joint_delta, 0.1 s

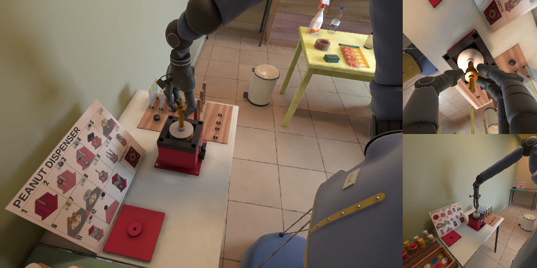R joints 151 8 -147 108 -32 46 -155, 715 -56 260, 0 0 -100, 92 -39 0, 26, tips 0 -25 176, 15 24 178, -15 23 178. Torso joints 497. Base. Camera 402 451 788, 28 -61 -74, -89 -46 5

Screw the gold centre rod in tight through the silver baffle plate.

R498502503499497500489500t500500500i500500500m500500500 B500500500
